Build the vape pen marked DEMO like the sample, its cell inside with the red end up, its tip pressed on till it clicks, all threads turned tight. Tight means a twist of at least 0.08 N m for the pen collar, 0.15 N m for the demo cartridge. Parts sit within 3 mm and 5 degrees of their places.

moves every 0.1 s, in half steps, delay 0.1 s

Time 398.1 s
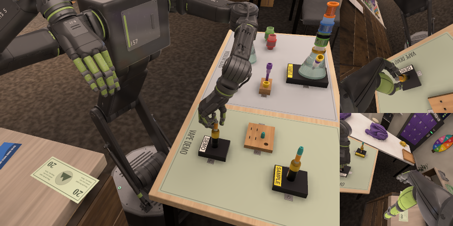C539 R454578381500600501572501430096t515488623i521606624m504606625r487607622l472604602e373571392 L529650419528596498596472493018t516470625i524437625m506436625r490460562l478461556e560586484

L500496500500390500500r500500502
L503496499500394500500r500500502l501500501
L503498499500398500500r500500502e513470519
L502498501498400499500
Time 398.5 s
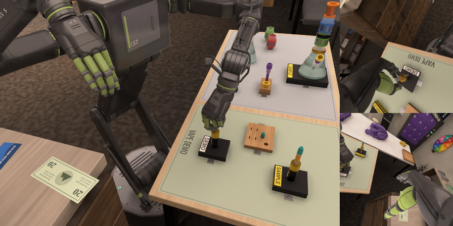C539 R454578381500600501572501430096t515488623i521606624m504606625r487607622l472604602e374572391 L529650419521596519571472564018t516470625i524437625m506437625r490460565l478460558e565582491

L502496501497402501500l500501501
L503498503499402502500
L503498503499402502500
L503498503500398500500
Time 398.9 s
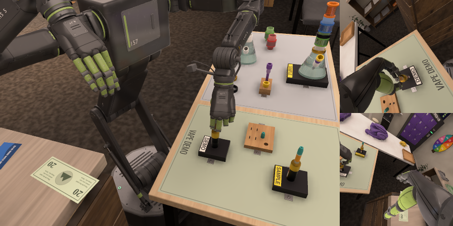C539 R454578381500600501572501430096t515488623i521606624m504606625r487607622l472604602e373572392 L529650419503596527509472596018t516470625i524437625m506437625r490460566l478461559e567576494

L503498503500396500500
L503498503500390500500
L503498503500390500500
L502498505500390500500e473506462
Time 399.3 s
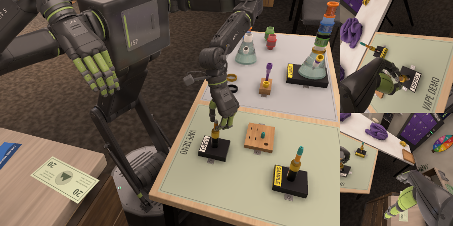C539 R454578381500600501572501430096t515488623i521606624m504606625r487607622l472604602e373572392 L529650419483596521438473574018t516470625i524437625m506437625r490460566l478461559e564575490

L502498505499390502500
L501498507499388502500e471512463
L500500509500390500500
L499498506500390500500
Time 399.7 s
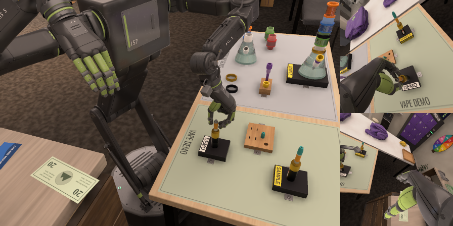C539 R454579381500600501572501430096t515488623i521606624m504606625r487607622l472604602e373572392 L529650419473596501404473504018t516470625i524437625m506437625r490460566l478461559e559577483

L498498505500388500500e472518470
L498498505500404500500
L500498504500446500500
L500498504
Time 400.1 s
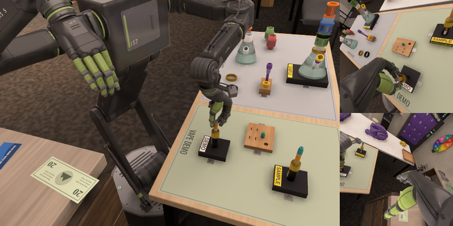C539 R454578381500600501572501430096t515488623i521606624m504606625r487607622l472604602e373571391 L529650419479596482426473438018t516470625i524437625m506437625r490460566l478461560e554581478

hold
hold
hold
Lt499497500i500503500m500502500
L499498502500502500500t499494500i500505500m500505500
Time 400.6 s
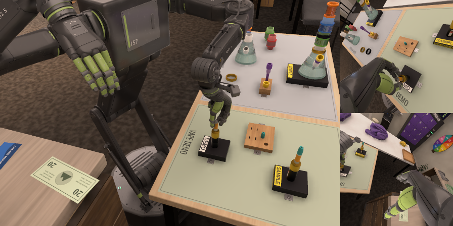C539 R454578381500600501572501430096t515488623i521606624m504606625r487607622l472604602e373572391 L529650419480596482428473437018t516470625i524437625m506437625r490460566l478461560e554581477

L499498502500510500500i500506500
L501498503500524500500t500494500i500506500m500505500
L502498501500550500500t500499500m501500500
L503498499498576499500t501493498i499503499m500502499
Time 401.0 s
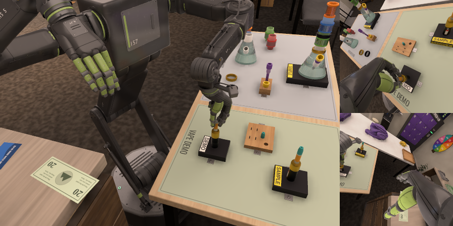C539 R454578381500600501572501430096t515488623i521606624m504606625r487607622l472604602e373572391 L529650419478596484422473443009t515465625i524442626m506441626r490460566l478461560e555581478

L503500499498598499500t501487495i498504497m500505497r500500497l501499498e521480522
L501500498500610500500t502483493i498506497m500508496
L501498498500612500500t501483494m500507497r500500497l501499497
L499498497500614500500t500486495i499505498m500505497r500500497e527486534
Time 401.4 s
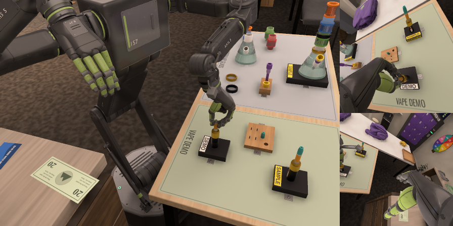C539 R454578381500600501572501430096t515488623i521606624m504606625r487607622l472604602e373572391 L529650419473596502404473506007t516464624i524443625m506441625r490460564l479460558e559578482

L499498497500616500500t499488496i499504499m500505498l500500498
L498498499500616500500t499486496i499505499r500500497l500500498e524492535
L497496501500614500500t499485495i499506498m500506498l500500498
L497496501499612502500t500484494r500499497l500499498e515498524
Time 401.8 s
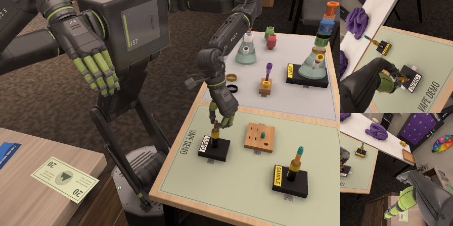C539 R454578381500600501572501430096t515488623i521606624m504606625r487607622l472604602e373572391 L529650419484596522442473577007t516464624i524443625m506441625r490460561l479460555e564575490

L497498501499604502500m499507496l500499498e508494512
L497498501497598501500m499507497r500499498l500499498
L497498503500596500500
L498498504500596500500t499485495r499499498l500499498
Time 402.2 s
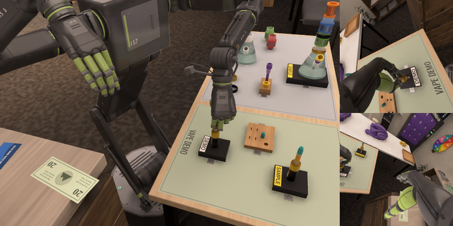C539 R454578381500600501572501430096t515488623i521606624m504606625r487607622l472604602e373571392 L529650419505596527514473595006t516464624i524443625m506442624r490459558l478459553e566575494

L498498504500598500500
R501498503 L498498504502600501500
L498498504502604501500e480526471
L498498505502608501500
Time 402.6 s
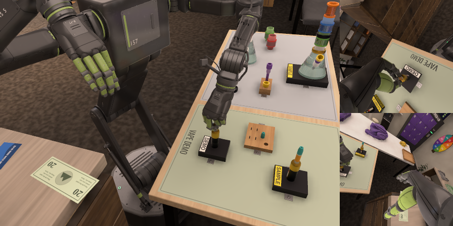C539 R454578381500600501572501430096t515488623i521606624m504606625r487607622l472604602e373571392 L529650419522596517575472560006t516463624i524443625m505442625r490458556l478458551e565582492

L499498506502614501500
L499498506502616501500t497486494i498508497r500499500e467506457
L499498506502616501500
L501498507501616498500
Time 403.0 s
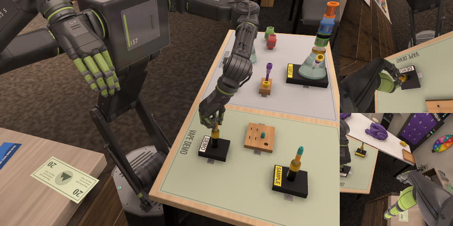C539 R455579381500600501572501430096t515488623i521606624m504606625r487607622l472604602e373572392 L529650419527596495595472485006t516463624i524442625m505442625r490458556l478458551e560585484

L502498505501616498500e467494466
L504498506503616499500
L505498504503616499500e474478475
L505498504501616498500
